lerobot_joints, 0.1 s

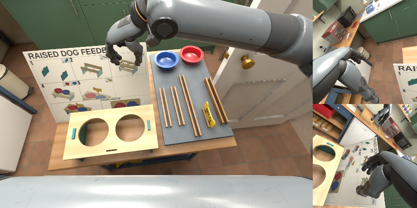R joints 72 46 -57 123 78 -66 12, 456 85 299, 8 -2 -100, 20 98 0, 44, tips 17 17 124, 26 77 125, 6 77 125, -13 41 66. L joints 32 133 -42 129 81 -53 79, 468 500 333, 0 0 -100, -71 -70 0, 96, tips 17 13 122, 29 -106 123, 6 -107 125, -18 -107 121. Torso joints 747. Base. Head 0 60. Camera 117 0 626, 50 0 -86, 0 -100 0
{"right_j1.pos": 72.2, "right_j2.pos": 45.6, "right_j3.pos": -57.2, "right_j4.pos": 123.4, "right_j5.pos": 77.6, "right_j6.pos": -66.0, "right_j7.pos": 11.8, "right_grip.pos": 45, "right_thumb_x.pos": 16.6, "right_thumb_y.pos": 17.0, "right_thumb_z.pos": 123.7, "right_index_x.pos": 26.3, "right_index_y.pos": 77.0, "right_index_z.pos": 124.8, "right_middle_x.pos": 5.6, "right_middle_y.pos": 77.1, "right_middle_z.pos": 124.7, "right_ring_x.pos": -13.1, "right_ring_y.pos": 40.5, "right_ring_z.pos": 66.3, "left_j1.pos": 32.5, "left_j2.pos": 133.5, "left_j3.pos": -42.1, "left_j4.pos": 128.5, "left_j5.pos": 81.1, "left_j6.pos": -52.8, "left_j7.pos": 79.4, "left_grip.pos": 100, "left_thumb_x.pos": 16.9, "left_thumb_y.pos": 12.6, "left_thumb_z.pos": 122.0, "left_index_x.pos": 29.1, "left_index_y.pos": -106.0, "left_index_z.pos": 123.5, "left_middle_x.pos": 5.6, "left_middle_y.pos": -106.9, "left_middle_z.pos": 124.6, "left_ring_x.pos": -18.0, "left_ring_y.pos": -107.0, "left_ring_z.pos": 121.0, "t1.pos": 747.5, "forward.pos": 0.0, "left.pos": 0.0, "turn_left.pos": 0.0, "pan.pos": -0.1, "tilt.pos": 59.9}

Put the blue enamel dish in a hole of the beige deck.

{"right_j1.pos": 73.1, "right_j2.pos": 46.8, "right_j3.pos": -55.4, "right_j4.pos": 117.3, "right_j5.pos": 79.4, "right_j6.pos": -67.4, "right_j7.pos": 12.0, "right_grip.pos": 46, "right_thumb_x.pos": 16.7, "right_thumb_y.pos": 16.7, "right_thumb_z.pos": 123.7, "right_index_x.pos": 26.1, "right_index_y.pos": 77.1, "right_index_z.pos": 124.8, "right_middle_x.pos": 5.6, "right_middle_y.pos": 77.1, "right_middle_z.pos": 124.7, "right_ring_x.pos": -13.0, "right_ring_y.pos": 40.2, "right_ring_z.pos": 66.2, "left_j1.pos": 32.4, "left_j2.pos": 133.4, "left_j3.pos": -42.1, "left_j4.pos": 128.4, "left_j5.pos": 81.1, "left_j6.pos": -52.8, "left_j7.pos": 79.4, "left_grip.pos": 100, "left_thumb_x.pos": 16.8, "left_thumb_y.pos": 12.6, "left_thumb_z.pos": 122.0, "left_index_x.pos": 29.1, "left_index_y.pos": -106.0, "left_index_z.pos": 123.5, "left_middle_x.pos": 5.6, "left_middle_y.pos": -106.9, "left_middle_z.pos": 124.6, "left_ring_x.pos": -18.0, "left_ring_y.pos": -107.0, "left_ring_z.pos": 121.0, "t1.pos": 747.5, "forward.pos": 0.0, "left.pos": 0.0, "turn_left.pos": 0.0, "pan.pos": -0.1, "tilt.pos": 59.8}
